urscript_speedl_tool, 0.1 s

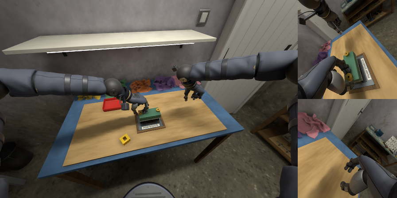R 248 409 441, 0 100 0, 93 0 36, 36, tips 15 22 124, 24 72 125, 6 72 125, -10 40 66, -21 39 60. L -48 437 358, 0 100 0, -89 0 -45, 29, tips 15 -25 125, 24 -69 126, 7 -68 126, -10 -41 65, -22 -39 59. Base. Head -2 43. Camera 557, 0 69 73, 100 0 0

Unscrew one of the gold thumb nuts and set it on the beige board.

speedl(in_tool([0.000, 0.000, 0.000, 0.00, 0.00, 0.00]), a=5) # right
rq_move(160) # right
set_thumb([0.000, 0.000, 0.000]) # right
set_index([0.000, 0.000, 0.000]) # right
set_middle([0.000, 0.000, 0.000]) # right
set_ring([0.000, 0.000, 0.000]) # right
set_little([0.000, 0.000, 0.000]) # right
speedl(in_tool([-0.001, 0.005, -0.004, -0.01, 0.00, 1.21]), a=5) # left
rq_move(177) # left
set_thumb([0.000, 0.000, 0.000]) # left
set_index([0.000, 0.000, 0.000]) # left
set_middle([0.000, 0.000, 0.000]) # left
set_ring([0.000, 0.000, 0.000]) # left
set_little([0.000, 0.000, 0.000]) # left
set_base([0.000, 0.000, 0.00])
set_head([0.00, 0.00])
